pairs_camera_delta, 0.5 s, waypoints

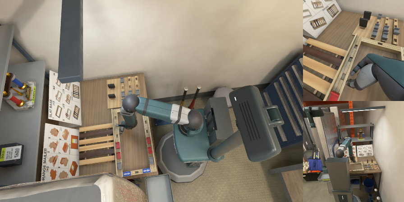R -243 244 1593, -41 78 47, -9 -55 83, 6, tips 15 32 125, 16 62 125, 6 44 74. Base. Camera 1640, -3 -40 -91

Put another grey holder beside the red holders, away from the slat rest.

position x=-4 y=-178 z=+78 rotation rx=+12.4 ry=-3.0 rz=+2.5 grip=+1 thumb thumb_x=+0 thumb_y=+0 thumb_z=+0 index index_x=+0 index_y=+0 index_z=+0 middle middle_x=+0 middle_y=+0 middle_z=+0 | base forward=+0 left=+0 turn_left=+0.0
